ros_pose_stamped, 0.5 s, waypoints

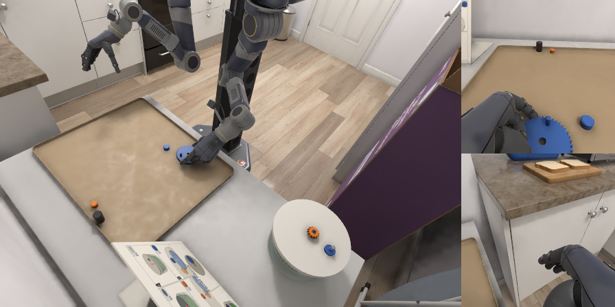R 448 -199 159, 33 39 -86, 67 -74 -7, 96, tips 15 -12 123, 21 106 124, 4 106 125, -13 107 122, -28 104 102. L 393 230 17, 22 -57 -79, -94 -35 -1, 54, tips 17 2 125, 15 -91 125, 7 -43 68, -10 -40 61, -21 -40 55. Base. Camera 786 674 726, -55 -37 -75, -68 72 14
right_pose: {position: {x: 0.4483, y: -0.1989, z: 0.1588}, orientation: {x: -0.902, y: -0.341, z: -0.232, w: 0.126}}
right_gripper: {position: 0.0960}
right_thumb: {thumb_x: 0.0150, thumb_y: -0.0120, thumb_z: 0.1231}
right_index: {index_x: 0.0211, index_y: 0.1057, index_z: 0.1242}
right_middle: {middle_x: 0.0040, middle_y: 0.1063, middle_z: 0.1253}
right_ring: {ring_x: -0.0125, ring_y: 0.1067, ring_z: 0.1216}
right_little: {little_x: -0.0281, little_y: 0.1044, little_z: 0.1022}
left_pose: {position: {x: 0.3927, y: 0.2303, z: 0.0171}, orientation: {x: 0.778, y: -0.539, z: 0.267, w: 0.181}}
left_gripper: {position: 0.0542}
left_thumb: {thumb_x: 0.0165, thumb_y: 0.0022, thumb_z: 0.1248}
left_index: {index_x: 0.0151, index_y: -0.0905, index_z: 0.1255}
left_middle: {middle_x: 0.0067, middle_y: -0.0434, middle_z: 0.0684}
left_ring: {ring_x: -0.0098, ring_y: -0.0401, ring_z: 0.0607}
left_little: {little_x: -0.0213, little_y: -0.0397, little_z: 0.0548}
base: {forward: 0.0000, left: 0.0000, turn_left: 0.000}

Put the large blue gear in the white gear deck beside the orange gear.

right_pose: {position: {x: 0.4484, y: -0.1985, z: 0.1589}, orientation: {x: -0.902, y: -0.341, z: -0.232, w: 0.126}}
left_pose: {position: {x: 0.3926, y: 0.2337, z: 0.0411}, orientation: {x: 0.781, y: -0.536, z: 0.267, w: 0.180}}
left_gripper: {position: 0.0392}
left_thumb: {thumb_x: 0.0147, thumb_y: -0.0128, thumb_z: 0.1258}
left_index: {index_x: 0.0158, index_y: -0.0764, index_z: 0.1258}
left_middle: {middle_x: 0.0067, middle_y: -0.0434, middle_z: 0.0635}
left_ring: {ring_x: -0.0098, ring_y: -0.0411, ring_z: 0.0574}
left_little: {little_x: -0.0215, little_y: -0.0417, little_z: 0.0515}
